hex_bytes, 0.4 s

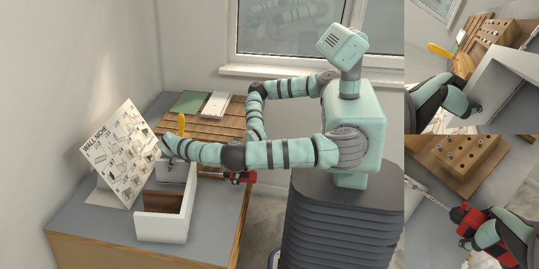R 117 869 1036, -43 61 -67, 8 76 64, 15, tips 14 20 106, 22 53 101, 4 43 93. L -142 826 1096, -22 97 3, -11 1 -99, 11, tips 11 -22 104, 19 -46 105, 6 -46 105. Base. Camera 912, -1 52 85, 100 2 0

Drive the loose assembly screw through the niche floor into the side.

800800800800800800FDD800800800800800800800800800800800800800800800FFF800800800800800800800800800800800800
